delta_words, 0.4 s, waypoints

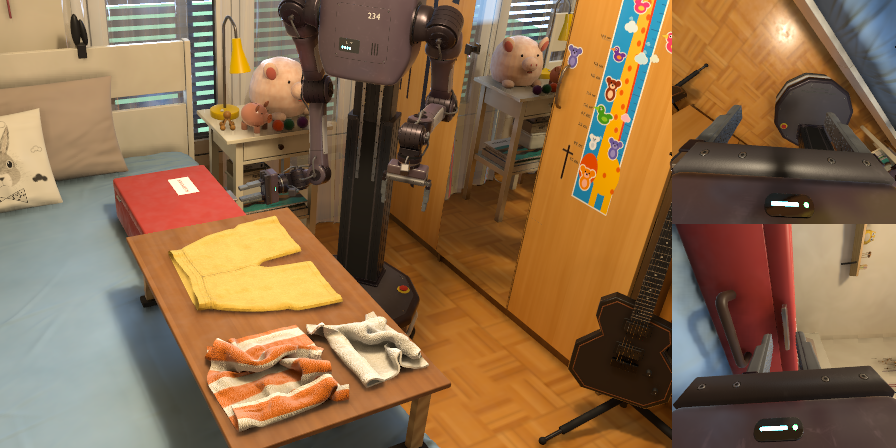R -242 1071 2066, -88 8 -47, -7 -100 -4, 30. L 258 926 1789, 0 100 0, -94 0 33, 110. Base. Camera 1751, 3 49 87, 100 -6 0

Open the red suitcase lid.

R left 33 up 1 near 18 tipnear 2 tipleft 4 close 8 L right 0 tipaway 0 B500500500
